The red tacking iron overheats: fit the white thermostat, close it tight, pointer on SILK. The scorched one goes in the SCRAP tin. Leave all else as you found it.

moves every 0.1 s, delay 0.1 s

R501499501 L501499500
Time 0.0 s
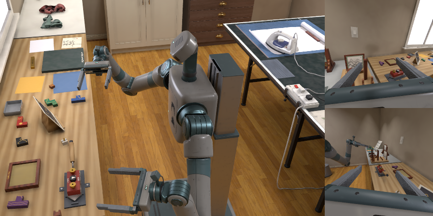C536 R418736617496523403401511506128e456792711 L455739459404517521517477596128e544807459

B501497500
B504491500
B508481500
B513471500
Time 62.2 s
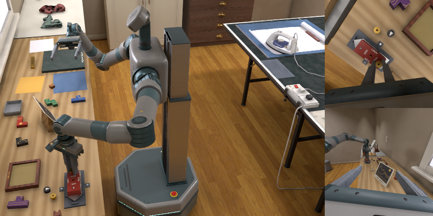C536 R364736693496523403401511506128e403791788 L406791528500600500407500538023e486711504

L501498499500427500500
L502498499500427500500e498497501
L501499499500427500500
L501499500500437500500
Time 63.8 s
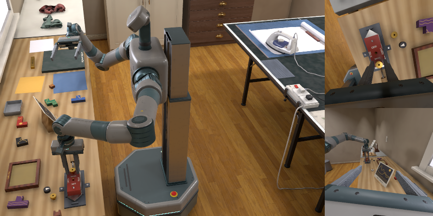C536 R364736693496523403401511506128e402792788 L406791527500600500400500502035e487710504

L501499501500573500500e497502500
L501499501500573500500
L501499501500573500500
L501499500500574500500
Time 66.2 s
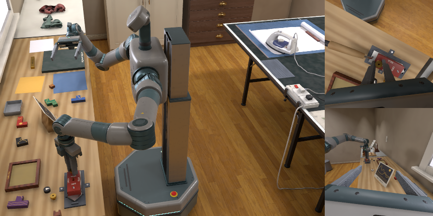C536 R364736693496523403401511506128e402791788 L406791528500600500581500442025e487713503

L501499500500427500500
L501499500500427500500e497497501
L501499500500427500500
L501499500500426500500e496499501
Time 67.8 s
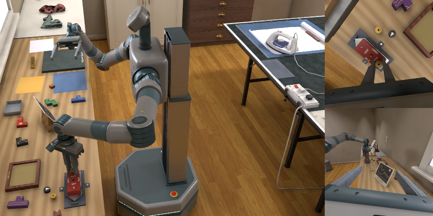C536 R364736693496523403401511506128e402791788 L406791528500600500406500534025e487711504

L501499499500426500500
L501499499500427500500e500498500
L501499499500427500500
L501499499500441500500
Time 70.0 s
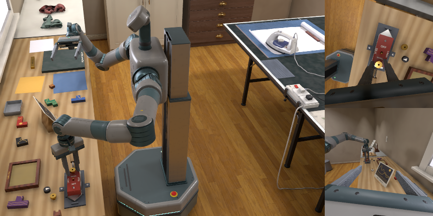C536 R364736693496523403401511506128e403791788 L406791527500600500415500447036e486709504

L501499501500572500500
L501498501500573501500e498503500
L501499501500574501500
L501499500500574500500
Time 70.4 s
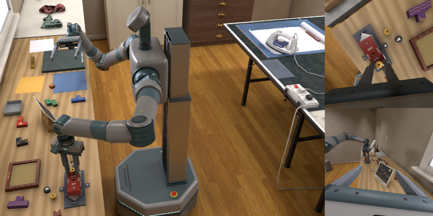C536 R364736693496523403401511506128e402792788 L406791527500600500404500527036e486710504

L501499500500573500500
L501499501500573500500e497501500
L501499501500573500500
L502499501500573500500
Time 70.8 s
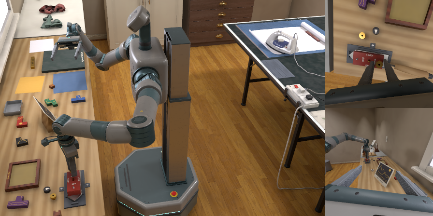C536 R364736693496523403401511506128e402791788 L406791527500600500457500590036e486711504

L501499500500573500500
L501499500500574500500e498502500
L501499500500574500500
L501499500501573500500
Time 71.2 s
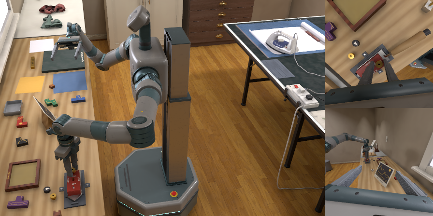C536 R364736693496523403401511506128e403791788 L406791527500600500540500592036e486711504

L501499501501573500500
L501499501500573500500e498501500
L501499501500574500500
L501499501500573500500
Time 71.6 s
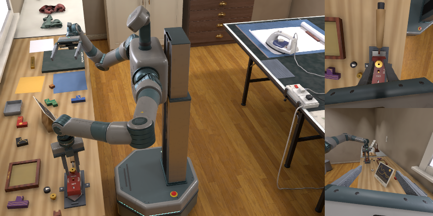C536 R364736693496523403401511506128e402792788 L406791527500600500595500530036e487712503

L500499500500573500500
L500498500500573500500e500502499
L501498500500574500500
L501499501500574500500
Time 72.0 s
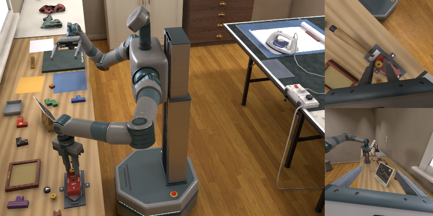C536 R364736693496523403401511506128e402791788 L406791527500600500585500447036e487712503

L501499501500548500479
L501499501500502500500
L501499501500461500500
L501499500500437500500e499500500
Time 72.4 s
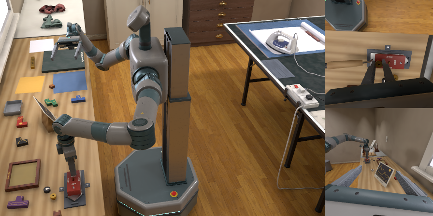C536 R364736693496523403401511506128e403791788 L406791528500600500543500410024e487713503

L501499500500429500500
L501499500500427500500
L501499500500427500500
L501499500500427500500e499499500
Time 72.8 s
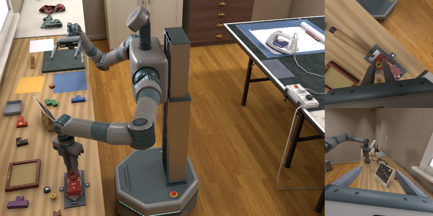C536 R364736693496523403401511506128e402791788 L406791528500600500593500464024e487713503

L501499500500427500500
L501499500500426500500
L501499500500426500500
L501499500500426500500e497498501
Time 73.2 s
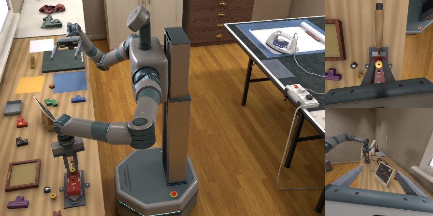C536 R364736693496523403401511506128e403791788 L406791528500600500588500547024e487712503

L501499500500427500500
L501499500500427500500
L501499500500427500500e497496501
L501499500500427500500
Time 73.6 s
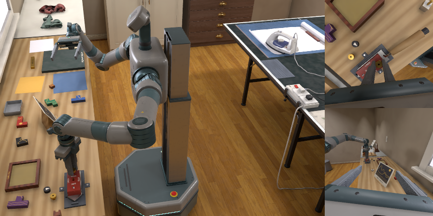C536 R364736693496523403401511506128e402792788 L406791528500600500522500597024e487712504

L501499500500426500500e498499500
L501499500500426500500
L501499500500426500500
L501499500500427500500
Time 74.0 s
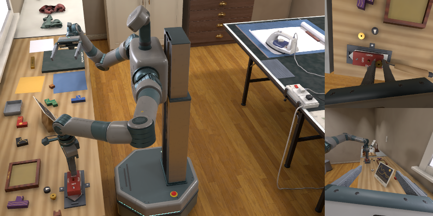C536 R364736693496523403401511506128e403791788 L406791528500600500441500581024e487711504

L501499500500427500500e497497501
L501499499500427500500
L501498500500426500500
L501497500500426500500e499499500
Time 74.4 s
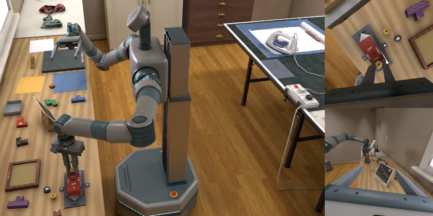C536 R364736693496523403401511506128e403792788 L406791528500600500400500509024e487710504

L501496500500427500500
L501496500500436500500
L501497500500457500500
hold
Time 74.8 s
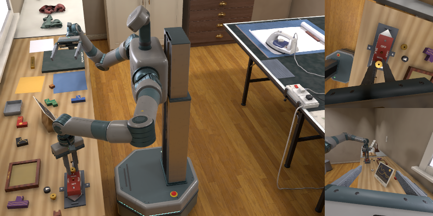C536 R364736693496523403401511506128e403791788 L406790528500600500427500432024e487710504

hold
hold
hold
L501496500
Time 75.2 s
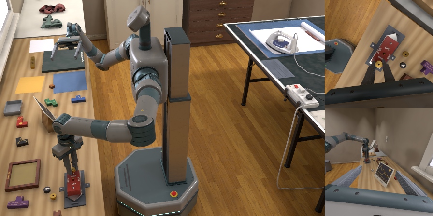C536 R364736693496523403401511506128e403791788 L406790527500600500441500419024e487709504

L501494500
L499489501500501500500
L495486501
L483487500500503500500
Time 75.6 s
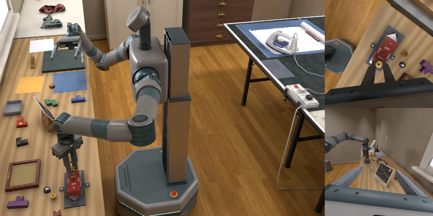C536 R364736693496523403401511506128e403791788 L406788527500600500440500420024e487709504

L471493500500505500500
L459506499500508500500
L451519499500510500500e446482513
L455529499499510501500
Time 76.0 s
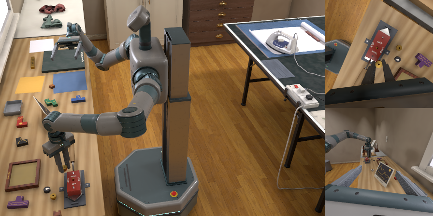C536 R364736693496523403401511506128e403791788 L395787527501600500435501424024e478702506

L465535500500509501500
L479533500500507502500e469501508
L489528500500506502500e478499507
L496521500e485498505
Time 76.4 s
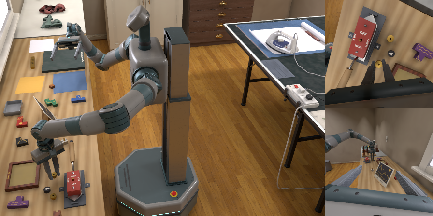C536 R364736693496523403401511506128e402791788 L384798526501600500428501431024e462700510

L499515500
L500510500
L500506500e491498504
hold
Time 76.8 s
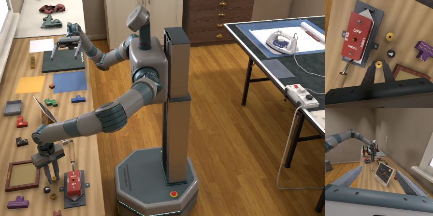C536 R364736693496523403401511506128e403791788 L383804526500600500426500432024e459699511

L501500501
hold
hold
hold
L501500500500500500515
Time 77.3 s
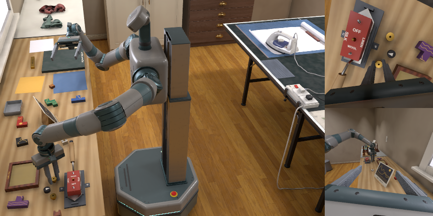C536 R364736693496523403401511506128e403791788 L383804526499600500426500432024e458698511

hold
hold
hold
L501497501
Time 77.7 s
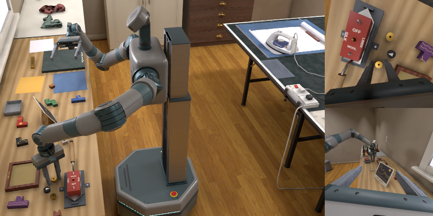C536 R364736693496523403401511506128e403791788 L383805526500600500426500432039e458699511

L501495501
L501490501
L501485500
L501478500499502500500
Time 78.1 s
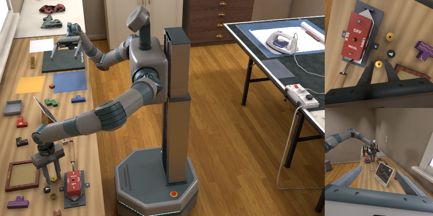C536 R364736693496523403401511506128e402791788 L383803526500600500426500432039e458698511

L503469500497506499500
L509459498494511498500
L518450494490517497500e515478504
L531452489487522495500e525482500
